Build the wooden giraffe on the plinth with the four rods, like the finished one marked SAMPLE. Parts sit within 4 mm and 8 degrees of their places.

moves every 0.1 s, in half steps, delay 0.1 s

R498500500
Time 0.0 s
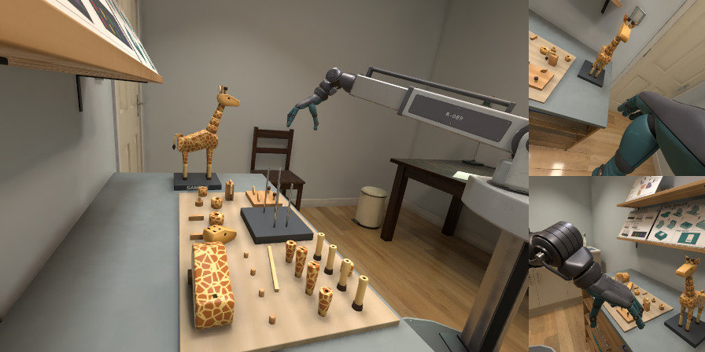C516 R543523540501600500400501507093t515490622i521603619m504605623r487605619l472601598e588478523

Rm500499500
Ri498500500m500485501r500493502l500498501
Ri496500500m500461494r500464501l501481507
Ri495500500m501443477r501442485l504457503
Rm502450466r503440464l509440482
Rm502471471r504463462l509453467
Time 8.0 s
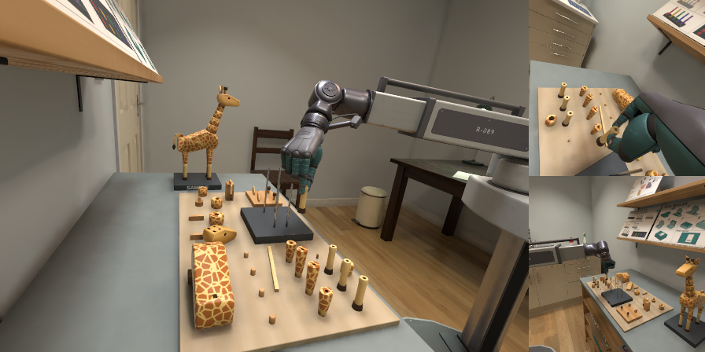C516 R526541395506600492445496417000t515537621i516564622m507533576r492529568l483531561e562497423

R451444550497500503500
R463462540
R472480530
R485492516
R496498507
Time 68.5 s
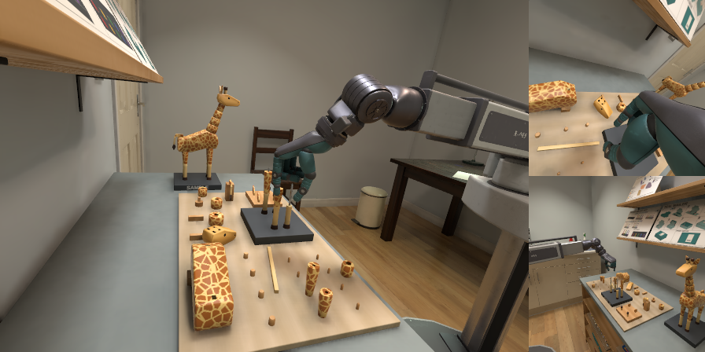C516 R517544380496600493412499548014t515525622i515570623m507536586r491531579l482532570e569496384

R535540417498494499500
R535544419498494499500
R536548421500494498500
R534550423500494498500
R532550432498494500500
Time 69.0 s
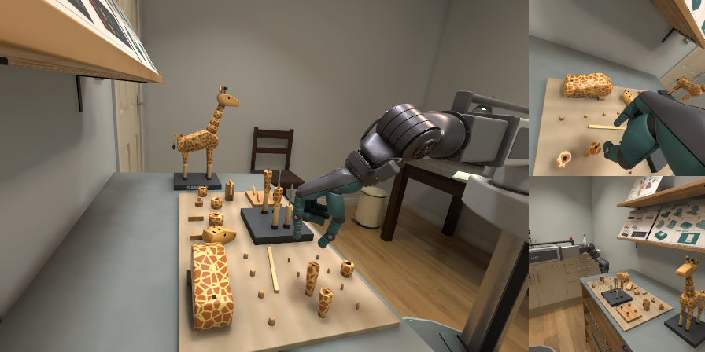C516 R527556357496600493410500543014t515525622i515570623m507536586r491531579l482532570e577505366

R529546443498496500500
R521538460
R512528474500498498500
R505514488
hold
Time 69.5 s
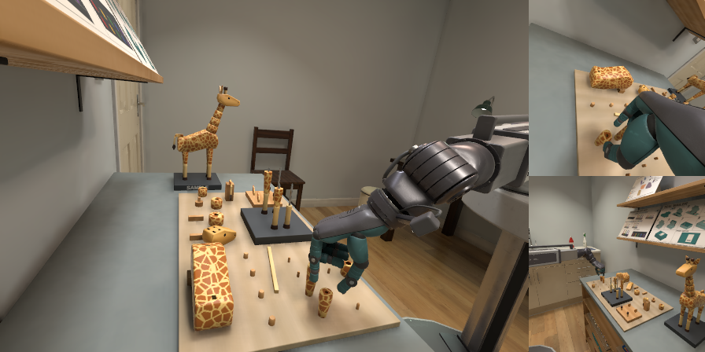C516 R533566345496600493409500541014t515525622i515570623m507536586r491531579l482532570e583514355

hold
hold
R497512503
R496524501
R496528501498500499500
R498524500
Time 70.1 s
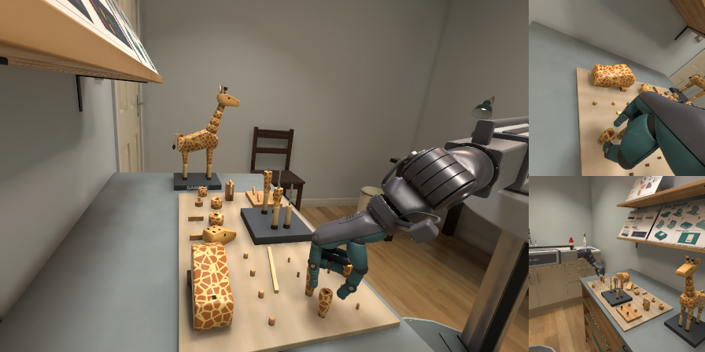C516 R533568345497600493409500541014t515525622i515570623m507536586r491531579l482532570e582517355

hold
R498504500
Rt499502500i500497500
R499500502t500505500i501494500
Rt500505500
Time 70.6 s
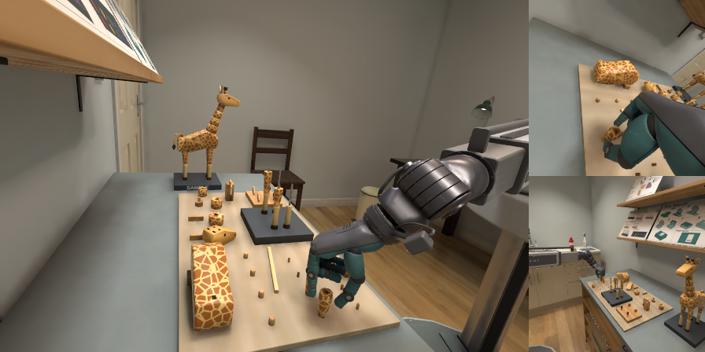C516 R533572344497600492409501541012t515526622i515569623m507536586r491531579l482532570e582520355

Rt500505500i501495500
Rt500502500i500499500
Rt500505498i500495499m500500499r500500498l500500499
Rt500506498i500494499m500498496r500499496l501499497
Ri501493499l501499496
